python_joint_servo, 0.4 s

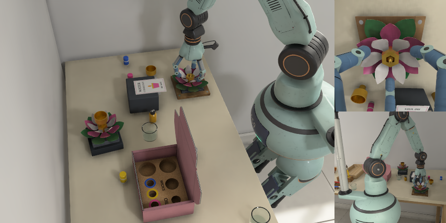R joints 45 25 128 13 23 -117, 247 -273 873, -1 0 -100, 50 87 0, 71, tips 0 -44 146, 38 22 147, -38 22 147. Torso joints 282. Base. Camera 573 826 1830, -15 -68 -72, -98 20 1
arm.servo_j([0.789, 0.440, 2.232, 0.228, 0.393, -2.047])
arm.gripper.move(0.071)
arm.move_thumb(0.000, -0.044, 0.146)
arm.move_index(0.038, 0.022, 0.147)
arm.move_middle(-0.038, 0.022, 0.147)
torso.move(0.282)
base.move(0.000, 0.000, 0.000)

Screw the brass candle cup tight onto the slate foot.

arm.servo_j([0.779, 0.381, 2.124, 0.152, 0.558, -2.076])
arm.gripper.move(0.061)
arm.move_thumb(0.000, -0.039, 0.146)
arm.move_index(0.034, 0.019, 0.147)
arm.move_middle(-0.033, 0.020, 0.147)
